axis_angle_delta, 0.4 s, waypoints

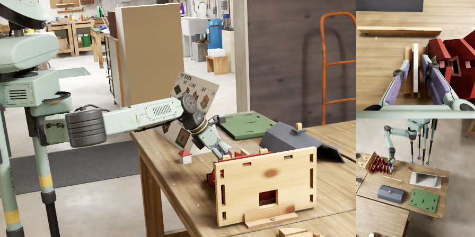R 781 48 72, 53 20 -82, 37 -93 1, 30. Base. Camera 808 -1385 614, -12 96 -26, 99 11 -7

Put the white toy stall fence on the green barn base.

position: 0.1 0.1 -0.6; rotation: 0.64 -0.75 -0.15 0.1
base: 0.0 0.0 0.0
